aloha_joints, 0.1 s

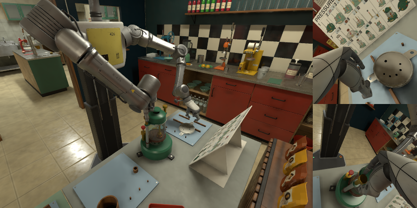R joints 95 42 -125 89 -21 49 62, 523 -72 282, 0 0 -100, -69 72 -1, 21, tips 14 25 134, 17 77 135, 7 47 80, -11 43 71. L joints 44 62 -97 97 1 -44 102, 570 351 65, -1 10 -99, -100 -1 1, 22, tips 15 -24 122, 17 -76 124, 7 -47 80, -11 -43 72. Torso joints 910. Base. Camera 980 -506 700, -59 65 -48, 74 67 0
[0.760, 1.078, -1.698, 1.701, 0.018, -0.763, 1.780, 0.21, 0.015, -0.024, 0.122, 0.017, -0.076, 0.124, 0.007, -0.047, 0.080, -0.011, -0.043, 0.072, 1.652, 0.732, -2.185, 1.550, -0.359, 0.851, 1.081, 0.20, 0.014, 0.025, 0.134, 0.017, 0.077, 0.135, 0.007, 0.047, 0.080, -0.011, 0.043, 0.071, 0.910, 0.000, 0.000, 0.000]

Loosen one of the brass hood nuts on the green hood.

[0.759, 1.079, -1.697, 1.701, 0.016, -0.762, 1.781, 0.21, 0.015, -0.025, 0.123, 0.017, -0.077, 0.124, 0.007, -0.047, 0.081, -0.011, -0.043, 0.072, 1.643, 0.846, -2.200, 1.731, -0.291, 0.504, 1.343, 0.20, 0.014, 0.025, 0.134, 0.017, 0.076, 0.135, 0.007, 0.047, 0.080, -0.011, 0.043, 0.071, 0.910, 0.000, 0.000, 0.000]
